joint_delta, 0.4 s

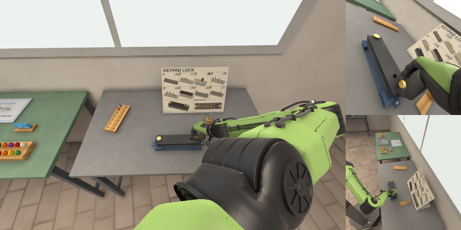R joints -51 68 105 -21 74, 288 -442 76, 1 0 -100, 99 -15 1, 18, tips 13 30 124, 24 63 125, 6 62 124, -10 40 62. Torso joints 888. Base. Head -46 52. Camera 102 -55 787, 43 -45 -78, -72 -70 0

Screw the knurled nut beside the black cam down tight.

R594371572174633485t504511497i499496499m500496498r500501495 B500500500
